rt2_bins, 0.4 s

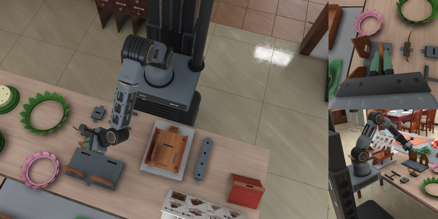R 536 -160 898, 21 -74 -64, -96 -28 0, 7. Base. Camera 824 280 2065, -42 -14 -90, -31 95 0

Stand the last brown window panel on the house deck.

0 115 190 150 128 127 184 255 128 128 128
